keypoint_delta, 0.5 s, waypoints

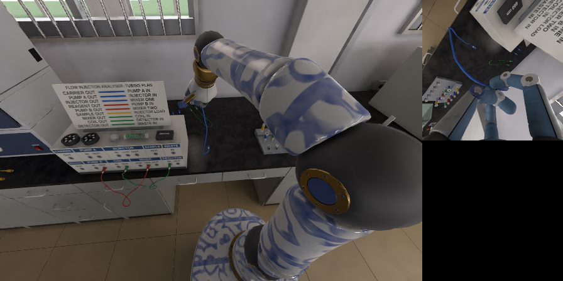R -44 323 490, -17 86 48, -29 -51 81, 14, tips 0 28 102, 8 -1 128, -8 0 129. Base. Head -5 47. Camera 748, 0 73 68, 100 0 0

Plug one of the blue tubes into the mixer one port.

R482551448507508478508518473t500500500i485500490m513499492 B500500500
